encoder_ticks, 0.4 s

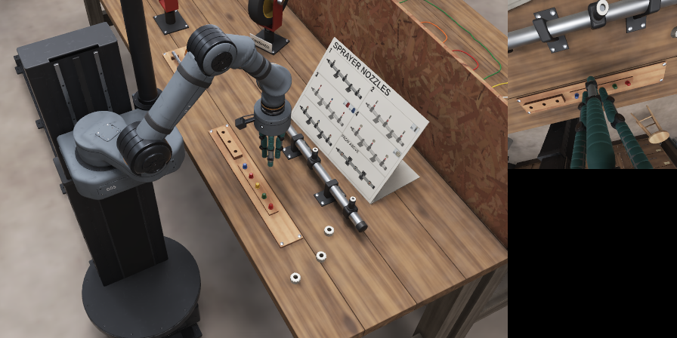R joints -27 -67 36 108 -12 43 -35, 175 432 99, 0 0 -100, 88 48 0, 28. Torso joints 789. Base. Camera 1163 -137 1426, -56 29 -77, 46 89 0
1743,1283,2453,3272,1917,2537,1647,28,789,0,0,2048

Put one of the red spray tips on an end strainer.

1799,1177,2454,3401,1961,2390,1707,28,789,0,0,2048
